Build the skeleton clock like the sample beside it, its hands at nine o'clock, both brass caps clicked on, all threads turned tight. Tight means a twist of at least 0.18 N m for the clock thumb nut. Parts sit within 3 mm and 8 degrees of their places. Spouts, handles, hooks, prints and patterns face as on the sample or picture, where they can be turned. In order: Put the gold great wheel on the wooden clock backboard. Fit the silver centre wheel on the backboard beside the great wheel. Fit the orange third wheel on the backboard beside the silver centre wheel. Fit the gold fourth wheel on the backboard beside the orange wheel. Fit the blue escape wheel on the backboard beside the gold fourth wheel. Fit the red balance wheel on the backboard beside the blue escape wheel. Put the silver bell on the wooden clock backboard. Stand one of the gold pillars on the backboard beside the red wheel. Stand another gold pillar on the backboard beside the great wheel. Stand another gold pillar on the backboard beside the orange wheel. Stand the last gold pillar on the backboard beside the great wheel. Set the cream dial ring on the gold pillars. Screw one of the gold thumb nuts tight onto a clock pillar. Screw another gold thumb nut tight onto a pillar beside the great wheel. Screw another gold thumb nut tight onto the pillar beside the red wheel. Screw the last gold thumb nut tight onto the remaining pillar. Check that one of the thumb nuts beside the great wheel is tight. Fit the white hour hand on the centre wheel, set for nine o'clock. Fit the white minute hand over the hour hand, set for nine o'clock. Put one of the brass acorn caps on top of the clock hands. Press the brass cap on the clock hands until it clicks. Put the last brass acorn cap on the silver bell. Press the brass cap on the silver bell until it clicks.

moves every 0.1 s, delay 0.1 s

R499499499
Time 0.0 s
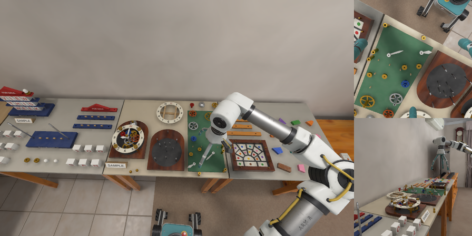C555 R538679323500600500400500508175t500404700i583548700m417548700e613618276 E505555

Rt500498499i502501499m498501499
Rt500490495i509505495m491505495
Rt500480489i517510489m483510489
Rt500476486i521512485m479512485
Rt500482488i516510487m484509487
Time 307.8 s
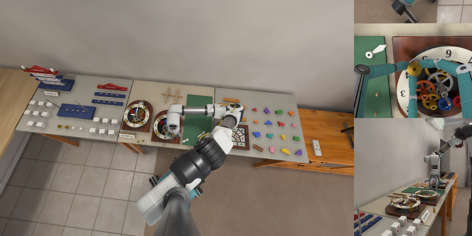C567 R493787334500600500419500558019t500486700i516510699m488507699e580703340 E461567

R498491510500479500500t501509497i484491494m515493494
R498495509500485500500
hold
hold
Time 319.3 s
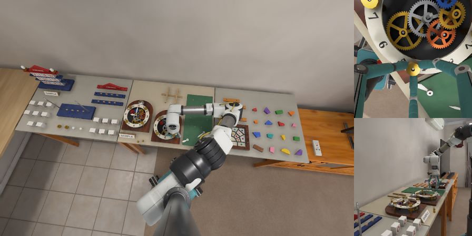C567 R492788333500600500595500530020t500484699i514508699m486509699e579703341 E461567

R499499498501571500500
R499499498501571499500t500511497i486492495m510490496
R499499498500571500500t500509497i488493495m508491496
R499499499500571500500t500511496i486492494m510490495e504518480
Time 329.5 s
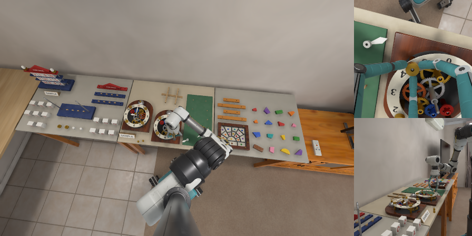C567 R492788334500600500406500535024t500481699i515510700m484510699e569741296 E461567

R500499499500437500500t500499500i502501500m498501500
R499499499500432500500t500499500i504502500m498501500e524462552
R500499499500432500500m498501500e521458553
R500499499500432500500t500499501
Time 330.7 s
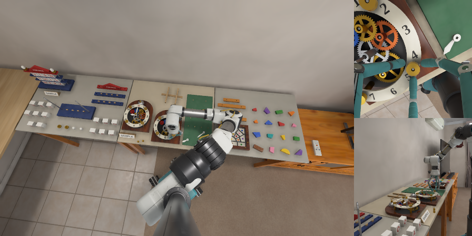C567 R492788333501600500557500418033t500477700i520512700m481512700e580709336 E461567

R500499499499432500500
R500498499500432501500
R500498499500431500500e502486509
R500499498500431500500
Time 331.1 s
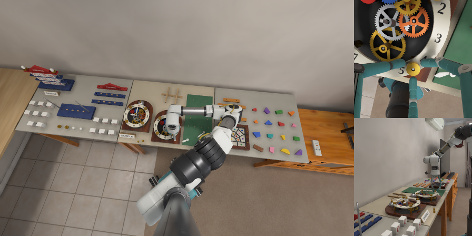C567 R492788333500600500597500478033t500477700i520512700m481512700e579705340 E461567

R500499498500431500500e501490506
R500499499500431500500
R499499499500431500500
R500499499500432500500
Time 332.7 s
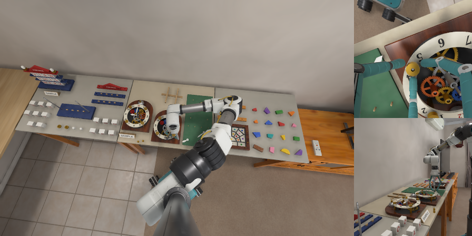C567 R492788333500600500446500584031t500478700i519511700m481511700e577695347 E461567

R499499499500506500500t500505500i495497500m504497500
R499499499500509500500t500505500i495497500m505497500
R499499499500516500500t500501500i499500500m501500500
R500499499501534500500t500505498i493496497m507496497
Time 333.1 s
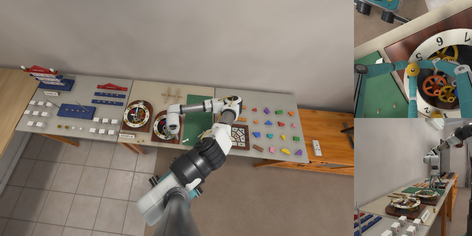C567 R492788333500600500452500588022t500483700i515508700m484509700e577695347 E461567

R500499499501552499500t500510496i486493494m513492494
R500499498500564500500t500514494i481491492m517488492
R500499498500568500500t500514495m516488493
R500499498500569500500i481492493
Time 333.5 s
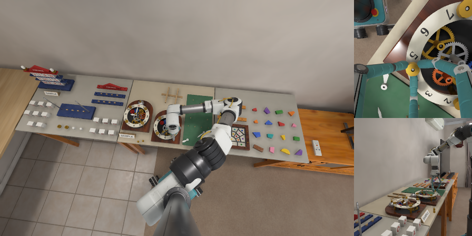C567 R492788333500600500505500600020t500484699i514507699m486510699e577698345 E461567

R500498498500570500500t500512496m515487493
R500498498500570500500
R500499498500570500500
R500499498500569500500
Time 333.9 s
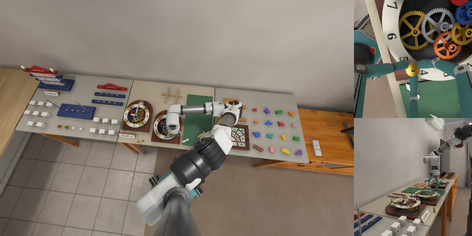C567 R492789333500600500586500552019t500485698i514507699m486510699e579702341 E461567

R499499497500569500500i480493493m515486493e505514486
R499498497501569500500
R499498497500570500500
R499499497500570500500
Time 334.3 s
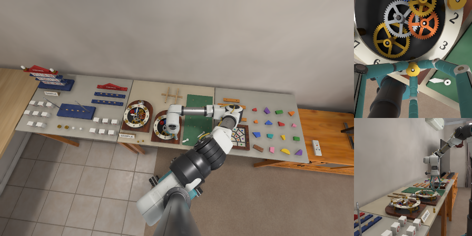C567 R492788333500600500598500479019t500484698i514508699m486509699e580706338 E461567

R499499498500569500500
R498499498500569500500
R498498498501569500500
R498498498501570500500e501522475
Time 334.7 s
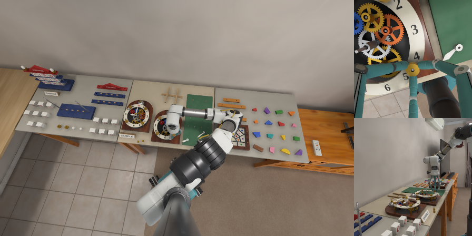C567 R492789333500600499538500407019t500484699i513509699m486509699e580714331 E461567

R498499498501570500500
R498499499500570500500
R498499499500569500500
R498499499500569500500i483491493m514487494e498516479
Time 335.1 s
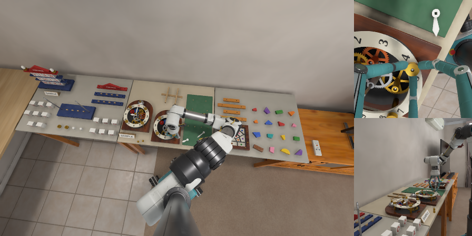C567 R492789333500600500454500411019t500484699i513509699m486508699e579723320 E461567

R499499499501569500500
R499498500501570500500
R499499499501568500500
R499499499500561500500t500511497i486492495m512489495
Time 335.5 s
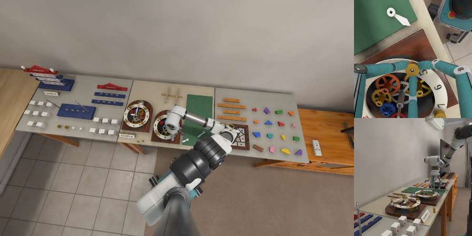C567 R491789333500600500403500477019t500483699i513508699m486508699e576731310 E461567

R499499499500552500500t500510498i488493496m511490496e485524464
R499499500500545500500t500509498i490493496m510490496e476529453
R500499499501532499500t500510497e477524457
Rm509491496
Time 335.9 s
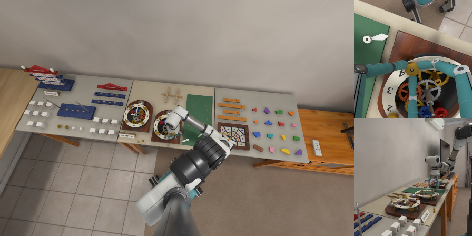C567 R491789334499600499406499535020t500482699i513508699m486507699e571738300 E461567

hold
hold
R501499499500497500500t500509498i491494497m509492497
R501499499500493500500t500503499i496497499m504497499
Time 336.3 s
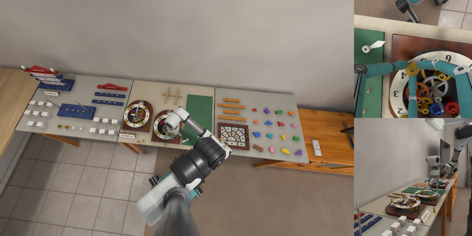C567 R492789334500600500412500548020t500483699i513508699m485508699e568742293 E461567

R501499499500485500500t500499500i501500500m499500500
R500499499500476500500t500498500m499500500
R500499499500459500500t500498500i501500500m498501500
R500499499500444500500t500498500i501500500m498501500
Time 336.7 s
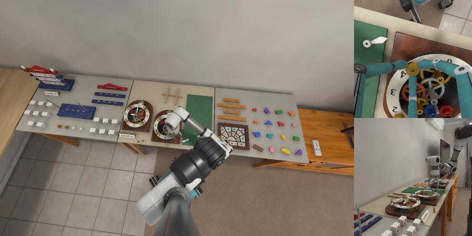C567 R492789334500600500404500528024t500481699i515509700m484508700e572739300 E461567

R500499499500434500500t500496500i503502500m497502500
R499499499500430500500t500498500e522463551
R499499498500429500500e519459553
R500499498499429500500i502501500m499501500
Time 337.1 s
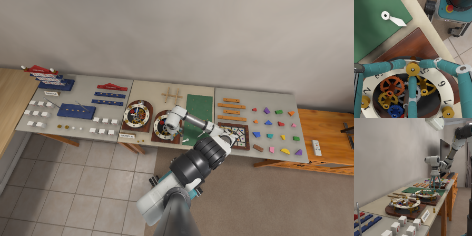C567 R491789334500600501414501449030t500478699i517511700m481510700e578727317 E461567

R501499498499430500500t500499500i502501500
R500498498499430500500t500499500
R500499498500430500500
R500499499500429500500
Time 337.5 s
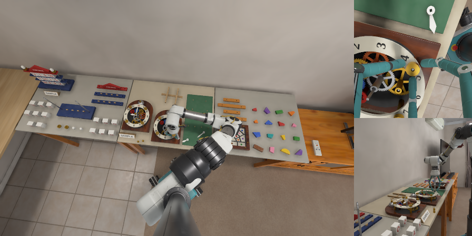C567 R492789333500600500484500401033t500477699i519512700m480511700e580716329 E461567

R500499499499429500500
R500499499499429500500
R500499498500429500500
R500499498500429500500
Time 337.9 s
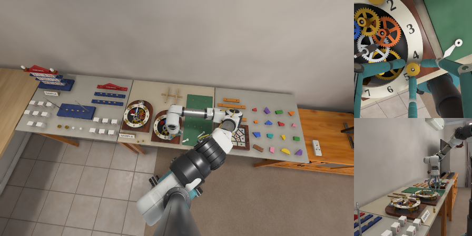C567 R492789333500600500566500425033t500477699i519512700m480511700e580708337 E461567

R499498498500429500500
R499498499500430500500
R499499499500430500500e502488507
R500499499499429500500
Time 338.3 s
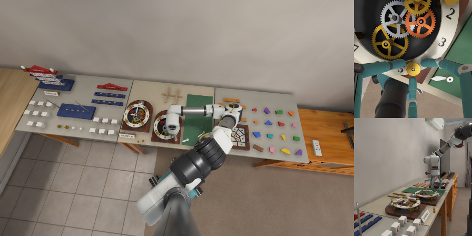C567 R492789333500600501600500503033t500477699i519512700m480511700e579703341 E461567

R500499498499429500500
R500499499500429500500
R500499499500429500500
R500499499500429500500
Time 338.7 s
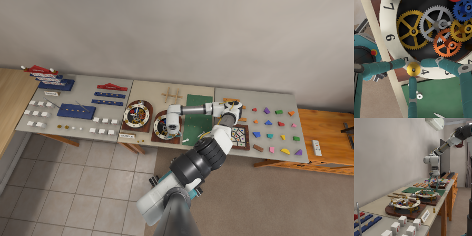C567 R492789333500600500561500579033t500477699i519512700m480511700e578700344 E461567

R500499498500429500500
R500499498500433500500
R499498498500454500500
R500498499500477500500
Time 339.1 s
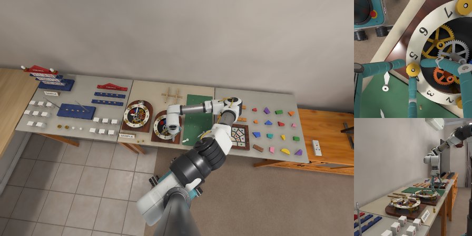C567 R492789333500600500480500598033t500477699i519512700m480511700e577696347 E461567

R500499499
hold
hold
R499499499500502500500t500502500i497498500m503499500
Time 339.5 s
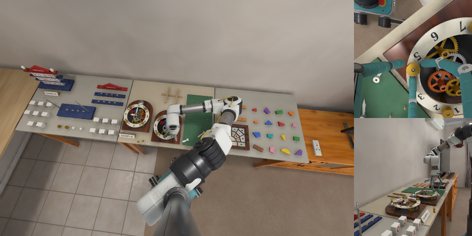C567 R492789333500600500469500595033t500477699i519512700m480511700e577696347 E461567

R499499499500503500500t500504500i495497500m505498500
R500499498500505500500t500504500i495497500
R500499498500506500500t500504501i495497500m505497500
R500499499500509500500t500504500i495497499m501499499
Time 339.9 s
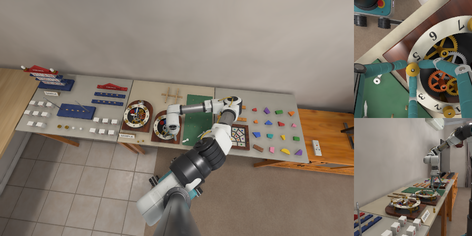C567 R492789333500600500473500596024t500481699i515509700m484510700e577696347 E461567

R500499499500516500500t500505500i499499499m501499499
R500499498500533500500t500502499i497498499m503498499
R500499498500550500500t500509497i488494496m512492496
R500499499500561500500t500515494i478488491m520487492
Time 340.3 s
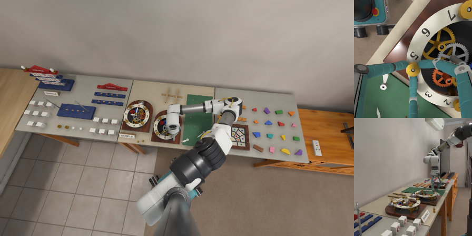C567 R492789333500600500510500599021t500484699i515508700m485510700e578698345 E461567

R499499499500564500500t500520493i473486488m525483489
R499499499500566500500
R499498498500566500500t500519493e505511489
R500498498500566500500
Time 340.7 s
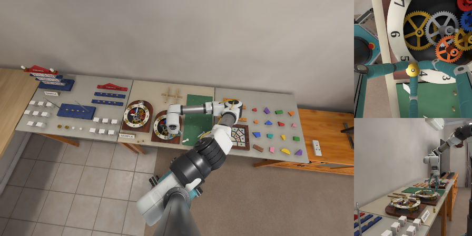C567 R492789333500600500579500561019t500485699i513508699m487510699e579701342 E461567

R500498498501566500500
R499498498501566499500
R499499498500566500500
R499499498500566500500
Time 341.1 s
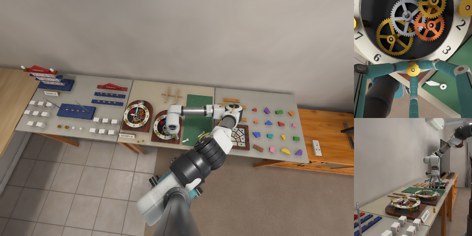C567 R492789333500600500599500484019t500485699i513508699m487510699e579706338 E461567

R499498498500566500500m522482489
R499498498500566500500
R499498498500566500500
R499498498501566500500e504518480
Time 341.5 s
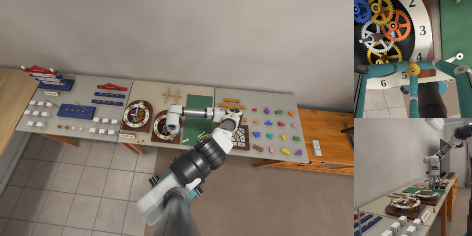C567 R492789333500600499555500417019t500485699i513508699m487509699e580711333 E461567

R499499498501562500500
R499498498501543500500
R499498499500522500500
hold
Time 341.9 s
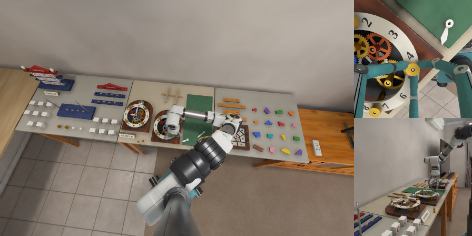C567 R492789333500600500501500400019t500484699i514507699m487510699e580717328 E461567

Ri473488489m521481490
hold
hold
hold
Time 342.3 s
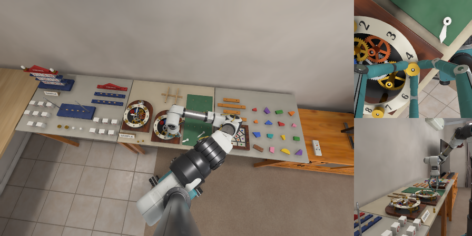C567 R492789333500600500500500400019t500484699i514507699m487510699e580717328 E461567

hold
R499498499m520480490
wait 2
R499498499500511500500t500522492i469486486m524477487
R499498499500522500500i468486486
R499498499501530500500t500523491i467486485
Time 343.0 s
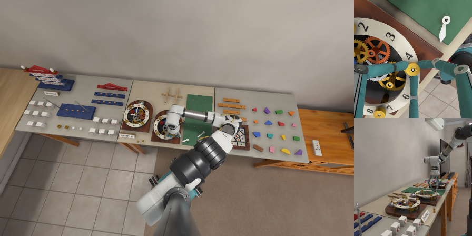C567 R491789333500600500493500400019t500485699i514507699m487509699e580717327 E461567

R499498499501530500500m524476486
R499498499500522500500
hold
Ri467487485m523475487
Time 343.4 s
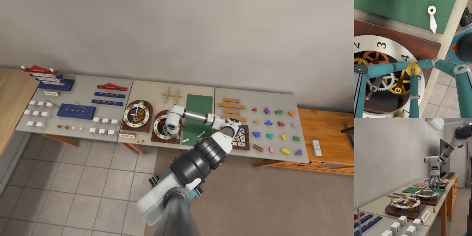C567 R491789333500600500462500408019t500484699i514507699m488510699e580721324 E461567

hold
Ri466488485m522474487
R500498499501503500500
R500498499501513500500
R500498499500524500500
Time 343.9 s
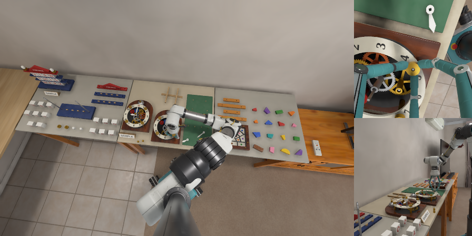C567 R491789333500600500460500408019t500484699i514507699m488510699e580721323 E461567

R500498499500532500500t501523491i466489485m521473486
R500498498500532499500e500508488
R500498497500523499500t501522492i464489485m525486489
Rt501522492m526488489
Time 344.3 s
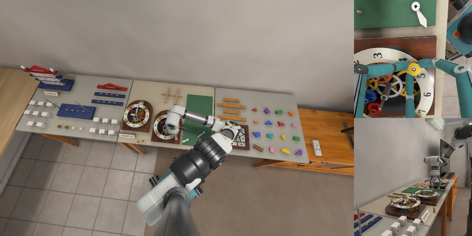C567 R491789334500600500433500425018t500485698i515507700m485501698e579724319 E461567

hold
Rt501522492m526487488
hold
R499498496t501516495i473490490m520490492
Rt500505498i490497497m507496498
Rt500499500i500501500m499500500
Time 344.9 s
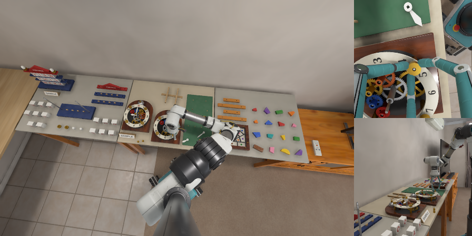C567 R491789334500600500426500432018t500485699i517506700m486503699e578725318 E461567

Rt500499500i500502500m499501500
Rt500499500i501502500m498501500
Rt500499500i502502500m498501500
R500499498500500500500t500497500i504503500m496504500
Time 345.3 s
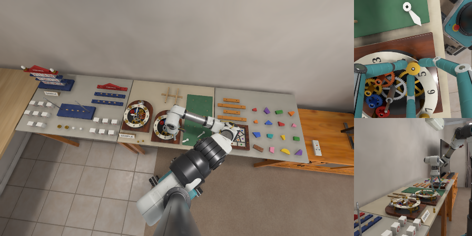C567 R491789333500600500426500433024t500482699i518508700m484504699e578725318 E461567

R500499498t500495499i502503499m496505500
Rt500495500m498505500
Rt500498500m499503500
Rt500500501m500502500
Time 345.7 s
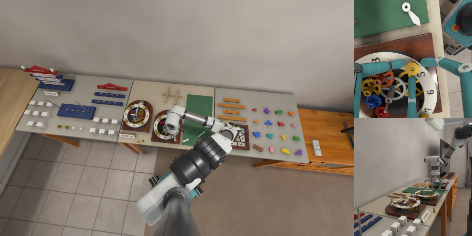C567 R491789333500600500426500433033t500477700i520511699m480511699e579725319 E461567

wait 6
R501500499
hold
hold
hold
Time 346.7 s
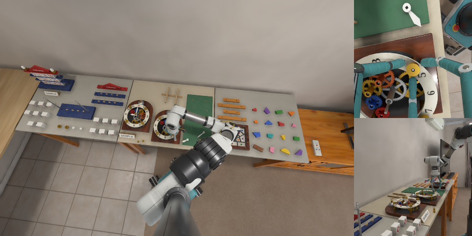C567 R492789334500600500426500433033t500477700i520511699m480511699e579725318 E461567

Rt500503500i498500500m502500500
R499498498t500505500i496499500m504498500
Rt500505500i496498500
Rt500505500i496498500m503498500
Rt500501500i496498500m503498500
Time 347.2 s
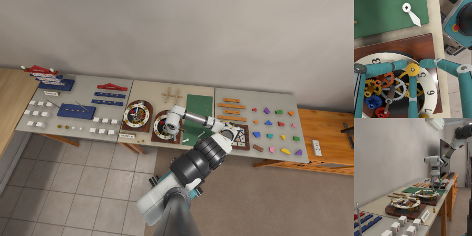C567 R492789333500600500426500433025t500481700i517510699m484509699e579725319 E461567

Ri496498500m504498500
Ri496498500m500501500
Rt500510497i491495497m509495497
Rt500519494i481489492m520489492
Rt500519493i480489491m521488491
Rt500517494m519489492
Rt500518494i480488491m521488491
Rt500520493i477486489m524486489
Rt500522492i474485488m527485488
Rt500523491i473484487m528484487
hold
R499499498500502500500
